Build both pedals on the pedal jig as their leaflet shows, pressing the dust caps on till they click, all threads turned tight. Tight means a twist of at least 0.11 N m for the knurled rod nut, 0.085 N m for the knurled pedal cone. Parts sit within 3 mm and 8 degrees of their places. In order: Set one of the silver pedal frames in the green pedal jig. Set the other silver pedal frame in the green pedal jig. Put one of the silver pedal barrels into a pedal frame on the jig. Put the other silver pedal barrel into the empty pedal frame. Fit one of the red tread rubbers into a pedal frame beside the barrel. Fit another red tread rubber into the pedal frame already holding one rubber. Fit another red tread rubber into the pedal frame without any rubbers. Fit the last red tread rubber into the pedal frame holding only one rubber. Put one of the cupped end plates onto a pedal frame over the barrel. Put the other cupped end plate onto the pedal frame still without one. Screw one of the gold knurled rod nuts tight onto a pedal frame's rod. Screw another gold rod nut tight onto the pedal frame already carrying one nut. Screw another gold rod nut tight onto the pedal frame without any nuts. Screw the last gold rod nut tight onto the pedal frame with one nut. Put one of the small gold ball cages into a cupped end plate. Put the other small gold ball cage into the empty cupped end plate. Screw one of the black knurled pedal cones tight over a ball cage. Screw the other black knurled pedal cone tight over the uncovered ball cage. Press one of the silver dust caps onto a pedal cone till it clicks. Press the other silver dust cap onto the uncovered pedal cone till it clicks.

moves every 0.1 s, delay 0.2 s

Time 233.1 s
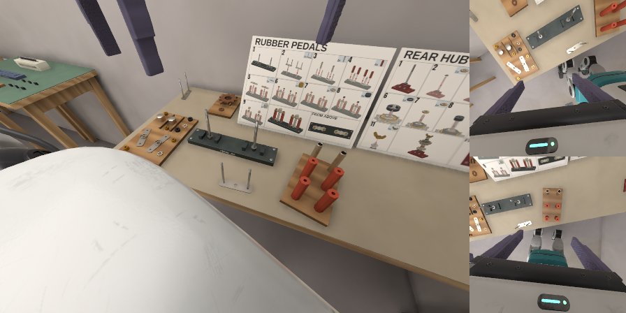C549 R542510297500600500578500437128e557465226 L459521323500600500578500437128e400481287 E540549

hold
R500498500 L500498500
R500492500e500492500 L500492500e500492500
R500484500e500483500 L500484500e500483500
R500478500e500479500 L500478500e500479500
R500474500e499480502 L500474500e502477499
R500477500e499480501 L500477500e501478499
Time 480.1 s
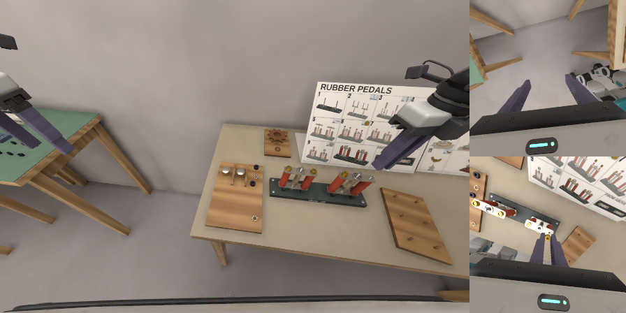C549 R600580316500600500599500514015e637531253 L387567319500600500598500481092e373507245 E499548

R499502500
hold
hold
hold
hold
R500506500500494500500
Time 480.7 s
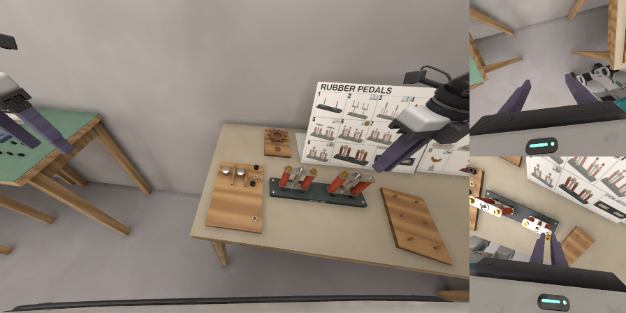C549 R601582316500600500599500514015e637531253 L387567319500600500598500481092e373507245 E499548

R500512499500488500500
R501514499500487500500
R501513499500488500500
R500511499500493500500
R499509500
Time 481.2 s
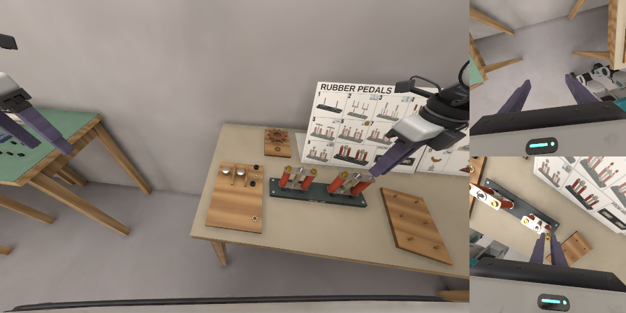C549 R601587316500600500595500530015e637532252 L387567319500600500598500481092e373507245 E499548

R500507500
R500506500
hold
R500503500
hold
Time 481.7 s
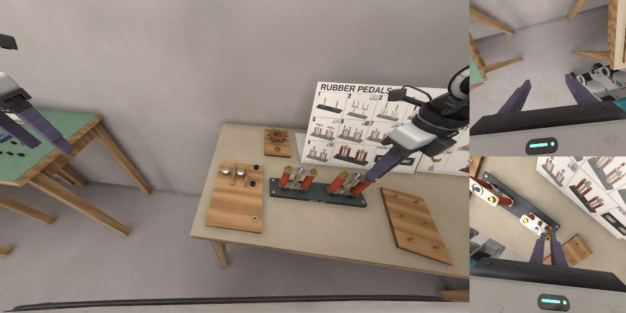C549 R601590316500600500594500534015e638533251 L387567319500600500598500481092e373507246 E499548

hold
R500503500500517500500e500497499
R500503500500535500500
R500503500500547500500
R500503500500554501500
R500503500500557501500
R500503500500558500500
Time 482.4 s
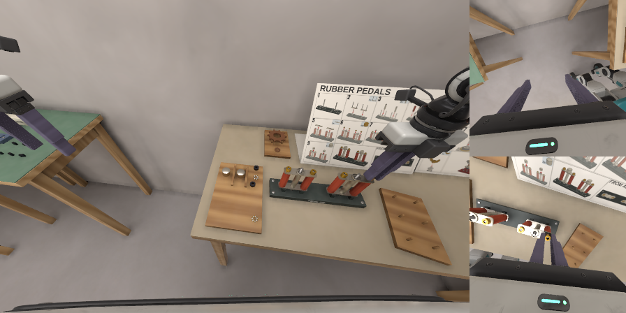C549 R601591316500600501598500479015e638533251 L387569319500600500598500481092e373507246 E499548

R500503500499557500500
R500503500500557501500
R500503500500558501500e500497499 Le501500500
R500503500500558500500
R500503500500558500500
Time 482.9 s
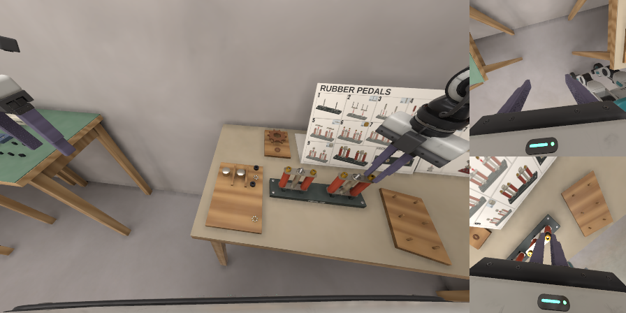C549 R601591316500600500537500407015e638534251 L387569319500600500598500481092e373507245 E499548

R500503500500558500500
R500503500500558500500
R500503500500557500500
R500503500500557501500
R500503500500558501500
